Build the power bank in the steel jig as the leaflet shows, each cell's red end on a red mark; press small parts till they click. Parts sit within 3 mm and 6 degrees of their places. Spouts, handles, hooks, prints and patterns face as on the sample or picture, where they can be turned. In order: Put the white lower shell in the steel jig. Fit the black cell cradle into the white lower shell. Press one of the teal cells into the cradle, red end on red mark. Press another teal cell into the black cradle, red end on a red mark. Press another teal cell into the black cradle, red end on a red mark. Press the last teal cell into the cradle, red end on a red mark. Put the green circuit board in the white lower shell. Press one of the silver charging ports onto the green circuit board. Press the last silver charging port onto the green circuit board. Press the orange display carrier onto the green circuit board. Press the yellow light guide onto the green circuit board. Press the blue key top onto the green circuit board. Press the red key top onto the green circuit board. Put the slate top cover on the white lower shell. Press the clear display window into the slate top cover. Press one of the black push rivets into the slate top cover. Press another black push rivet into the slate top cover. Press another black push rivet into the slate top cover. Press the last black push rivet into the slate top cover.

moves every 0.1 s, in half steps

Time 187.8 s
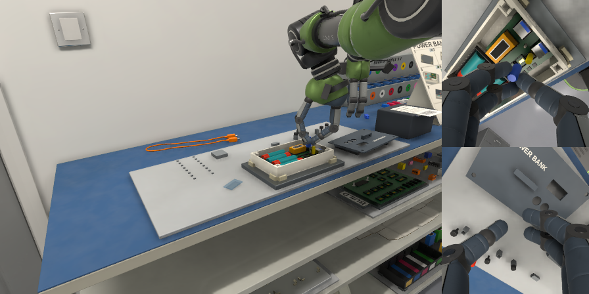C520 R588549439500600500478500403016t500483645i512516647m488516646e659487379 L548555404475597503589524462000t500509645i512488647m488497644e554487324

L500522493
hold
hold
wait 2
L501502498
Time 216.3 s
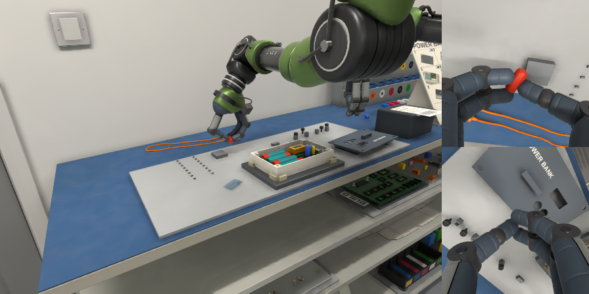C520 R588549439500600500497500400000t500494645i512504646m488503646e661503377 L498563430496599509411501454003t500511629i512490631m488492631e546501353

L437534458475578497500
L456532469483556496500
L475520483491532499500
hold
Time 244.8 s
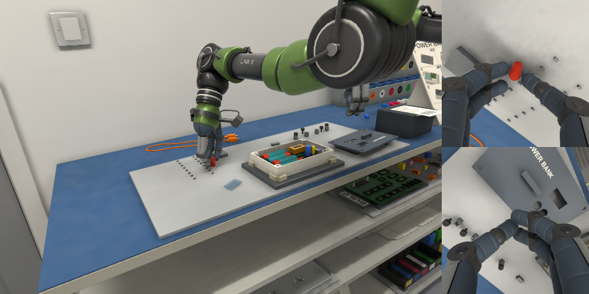C520 R588549439500600500497500400000t500494645i512504646m488503646e661503377 L486566412496598519462516409011t500514646i512486647m488486646e543502347

L501498498t500494500i500505500m500504500
Lt500497500i500502500m500504500
Lt500500499i500500499m500504500
Li500500499m500505500
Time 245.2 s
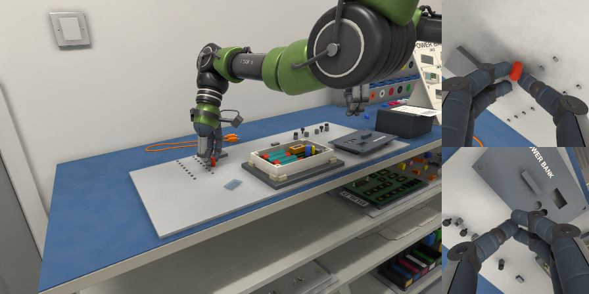C520 R588549439500600500497500400000t500494645i512504646m488503646e661503377 L486566412496598519462516409005t500511646i512487647m488490646e543502347

Lm500505500
Lm500505500
Lt500497499i500502499m500500499
Lt500495499i500504499m500501499
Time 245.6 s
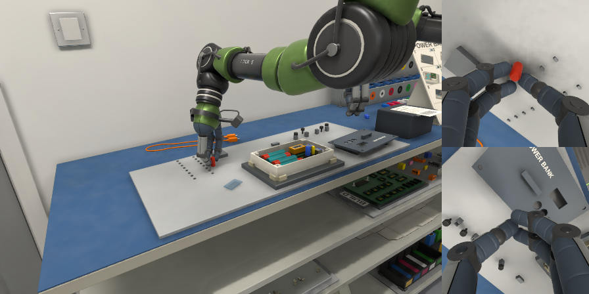C520 R588549439500600500497500400000t500494645i512504646m488503646e661503377 L486566412496598519462516409004t500512645i512487647m488495647e543502347

Lt500496499i500503499m500499499
Li500504499
Lm500501500
Lt500497499m500501500
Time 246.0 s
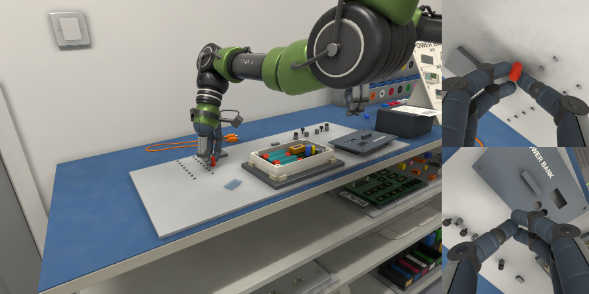C520 R588549439500600500497500400000t500494645i512504646m488503646e661503377 L486566412496598519462516409002t500510645i512487647m488494645e543502347

Li500505499
hold
Li500505498
Lt500496499i500506498m500501500
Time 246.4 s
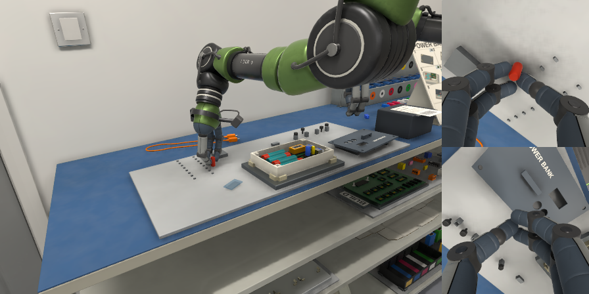C520 R588549439500600500497500400000t500494645i512504646m488503646e661503377 L486566412496598519462516409001t500510645i512487647m488495645e543502347

hold
hold
hold
L501490498t500495498i500507497m500501499
L501480498
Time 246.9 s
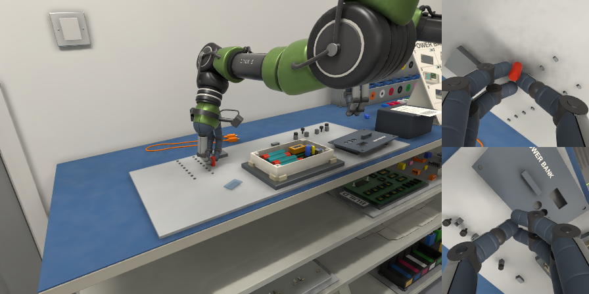C520 R588549439500600500497500400000t500494645i512504646m488503646e661503377 L486566412496598519462516409000t500509645i512488647m488496645e543502347

L501464498
L501456498m500501500
L501456498
L501464498t500495498
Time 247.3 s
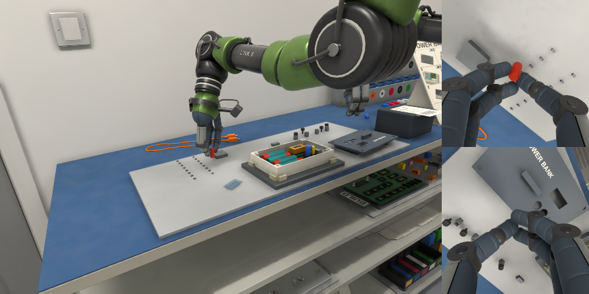C520 R588549439500600500497500400000t500494645i512504646m488503646e661503377 L486559412496598519462516409000t500509645i512488647m488497645e544502346

L501476498
Li500508498
Lt500494498
Li500508497
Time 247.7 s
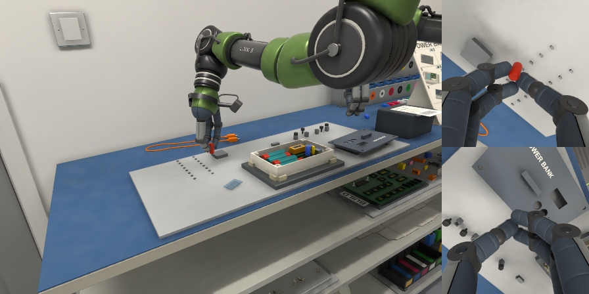C520 R588549439500600500497500400000t500494645i512504646m488503646e661503377 L486557412496598519462516409000t500509645i512488647m488497645e544502346

Lm500501500
Li500509496
Lt500494497m500502499
L503500500
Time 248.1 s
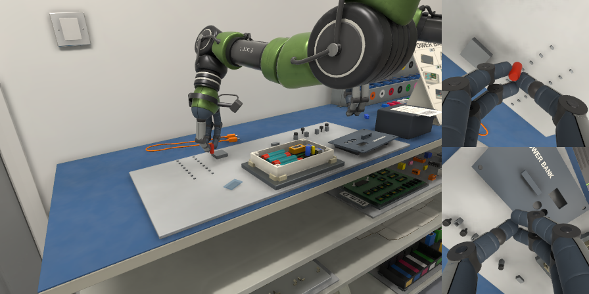C520 R588549439500600500497500400000t500494645i512504646m488503646e661503377 L486557412496598519462516409000t500509645i512488647m488498645e544502346

R501500498
Re500488500 Le499488502
Re501476498 L501500498e499476502
R501500498e501464498 Le499464502
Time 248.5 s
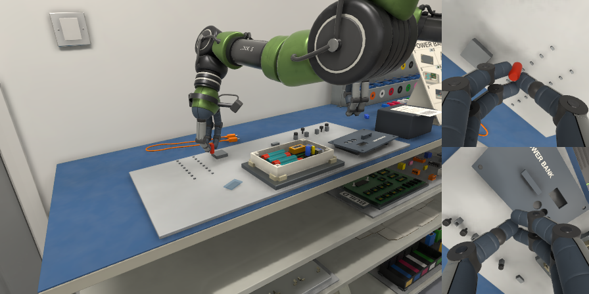C520 R588549439500600500497500400000t500494645i512504646m488503646e661501377 L486557412496598519462516409000t500509645i512488647m488498644e544500346

Re501456498 Le498456503
Re501452498 L501500498e498452503
Re501452498 Le497450505
Re500454500 Le497454505
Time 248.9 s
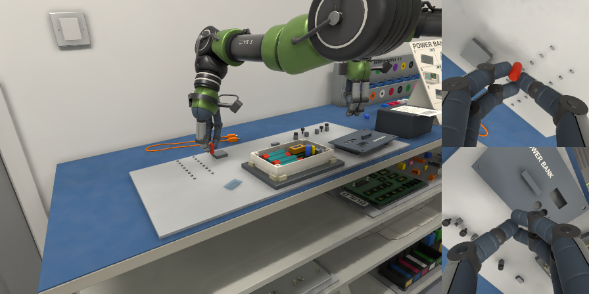C520 R588549439500600499497499400000t500494645i512504646m488503646e661494377 L486558412496598519462516409000t500509645i512488647m488498644e543493347

Re500460500 L501498498e497458505
R503498500e500468500 Le498466503
Re500478500
hold
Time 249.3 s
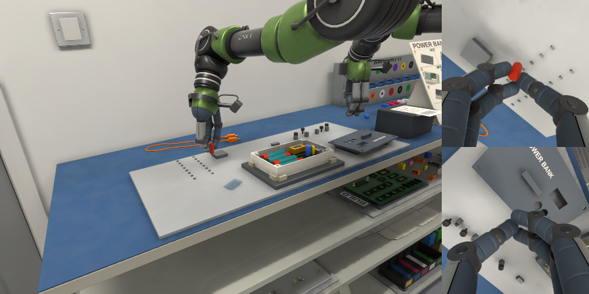C520 R588549439500600500497500400000t500494645i512504646m488503646e661488377 L486558412496598519462516409000t500509645i512488647m488498644e543487347

R501498498
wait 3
Li500510496
hold
hold
L503484500503498502500
L507474497507496505500
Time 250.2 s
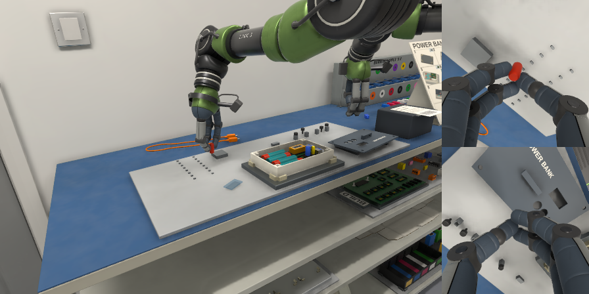C520 R588549439500600500497500400000t500494645i512504646m488503646e661488377 L486557412496598519462516409000t500509645i512488647m488498644e543487347

L523472494510484507500
L546478490514468508500
L577488483518444505500
L604494480522424500500
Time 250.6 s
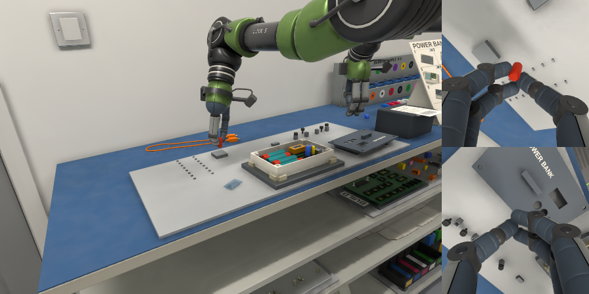C520 R588549439500600500497500400000t500494645i512504646m488503646e661488377 L493553411487596526481523405000t500509645i512488647m488498644e548488341

L621498477522410493500
L629498476521404488500
L629498476517400483500
L629498476512400479500
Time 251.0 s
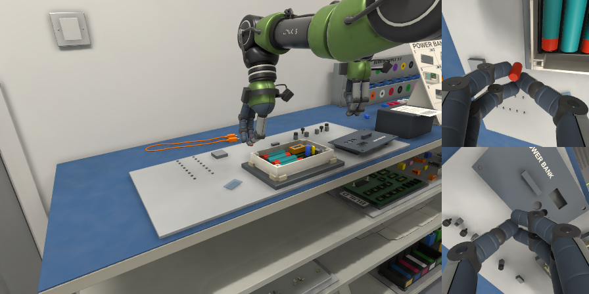C520 R588549439500600500497500400000t500494645i512504646m488503646e661488377 L511553408478594528526533409000t500509645i512488647m488498644e554488330

L629500476506400477500
L628500477500402476500
L623504481492406480500
L612508483484416484500
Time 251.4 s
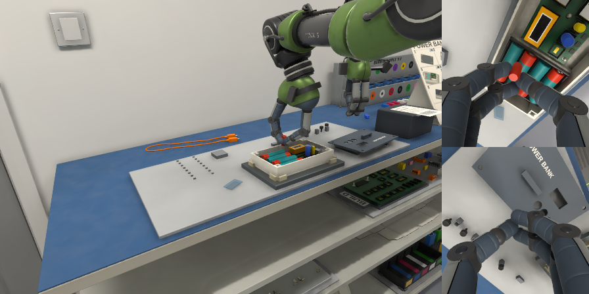C520 R588549439500600500497500400000t500494645i512504646m488503646e661488377 L532553404476596516574528439000t500509645i512488647m488498644e556488323

L584516488481436489500
L555522492480458493500
L527520497486478495500
hold
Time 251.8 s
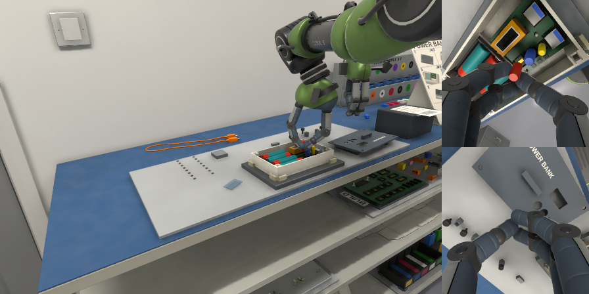C520 R588549439500600500497500400000t500494645i512504646m488503646e661488377 L543556402478598499590520461000t500509645i512488647m488498644e554488325

L504504501
hold
hold
hold
hold
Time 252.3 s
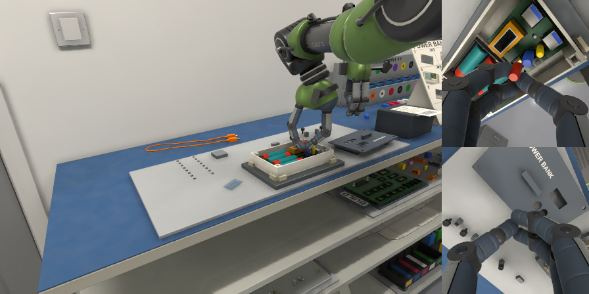C520 R588549439500600500497500400000t500494645i512504646m488503646e661488377 L543557402479598498590518461000t500509645i512488647m488498644e554488326

hold
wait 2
L501502496499500502500
L499506494496500502500
L499510494
